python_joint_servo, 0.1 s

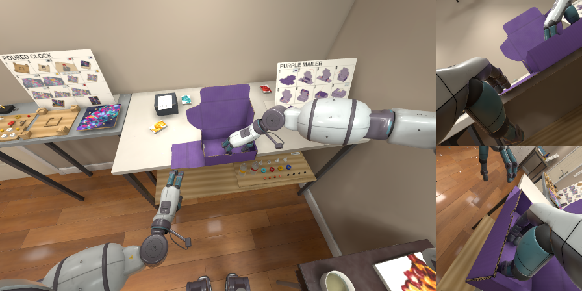R joints 84 54 -99 107 96 -35 -55, 586 -125 874, 20 4 -98, -6 100 3, 45, tips 19 25 153, 28 90 154, 6 91 155. L joints 15 54 -67 125 -70 -63 104, 439 142 835, 73 -8 -68, -67 7 -74, 92, tips 21 -2 153, 30 -114 155, 6 -114 154. Torso joints 541. Base. Head -4 53. Camera 136 -5 1512, 60 -4 -80, -7 -100 0
right.servo_j([1.469, 0.942, -1.727, 1.870, 1.667, -0.609, -0.966])
right.gripper.move(0.045)
right.move_thumb(0.019, 0.025, 0.153)
right.move_index(0.028, 0.090, 0.154)
right.move_middle(0.006, 0.091, 0.155)
left.servo_j([0.254, 0.941, -1.168, 2.188, -1.227, -1.107, 1.815])
left.gripper.move(0.092)
left.move_thumb(0.021, -0.002, 0.153)
left.move_index(0.030, -0.114, 0.155)
left.move_middle(0.006, -0.114, 0.154)
torso.move(0.541)
base.move(0.000, 0.000, 0.000)
head.move(-0.071, 0.921)

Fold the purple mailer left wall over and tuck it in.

right.servo_j([1.466, 0.936, -1.738, 1.863, 1.655, -0.618, -0.965])
right.gripper.move(0.046)
right.move_thumb(0.022, 0.026, 0.153)
right.move_index(0.030, 0.091, 0.154)
left.servo_j([0.256, 0.941, -1.167, 2.187, -1.227, -1.105, 1.816])
left.move_thumb(0.021, -0.002, 0.154)
torso.move(0.540)
